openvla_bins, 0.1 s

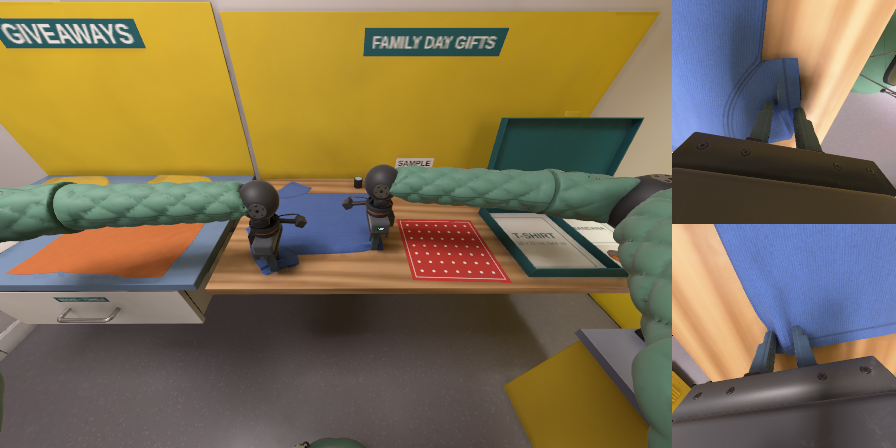R 115 57 687, 0 76 65, 0 -65 76, 25. L -170 107 628, 0 76 65, 0 65 -76, 28. Base. Head 0 40. Camera 503, 0 -76 -65

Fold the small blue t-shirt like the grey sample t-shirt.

127 128 128 128 128 128 46 128 127 129 128 128 128 52 128 128 128 128 128
